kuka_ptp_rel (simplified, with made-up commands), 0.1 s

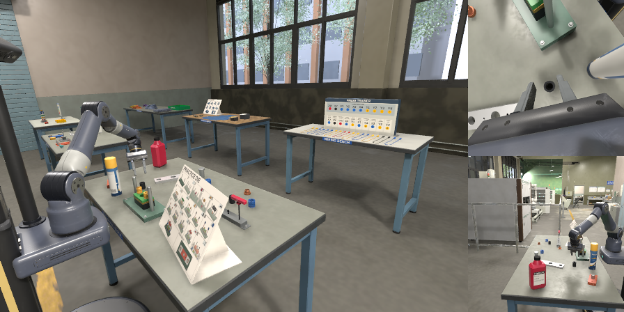R joints -43 53 62 -15 89 -29, 450 281 103, -12 -46 -88, -97 25 0, 44. Torso joints 471. Base. Camera -31 -1090 580, 63 72 -29, 75 -67 -4

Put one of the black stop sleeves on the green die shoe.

PTP_REL {A1 -0.05, A2 0.75, A3 -0.13, A4 0.04, A5 -0.52, A6 0.29}
